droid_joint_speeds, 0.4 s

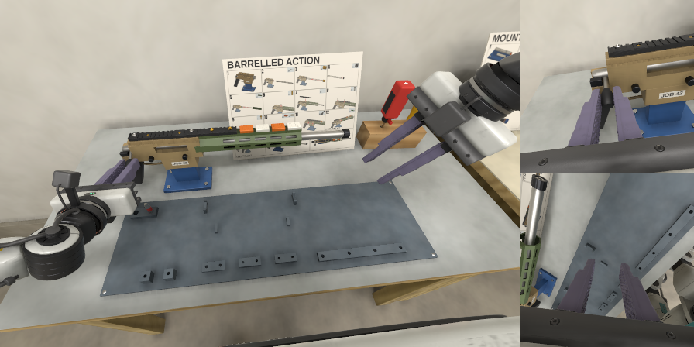R joints 76 78 -62 123 102 -82 -67, 396 -263 1023, 16 34 -93, -90 -32 -28, 38. L joints 77 67 -117 129 -20 -65 -70, 532 277 939, 94 1 -33, 1 -100 0, 18. Torso joints 379. Base. Head -6 51. Camera 146 -8 1343, 63 -7 -78, -10 -99 0

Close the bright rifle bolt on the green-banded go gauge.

[0.00, 0.00, 0.00, 0.00, 0.00, 0.00, 0.00, 0.70, 0.00, 0.00, 0.00, 0.00, 0.00, 0.00, 0.00, 0.72, 0.000, 0.000, 0.000, 0.000, 0.00, 0.00]
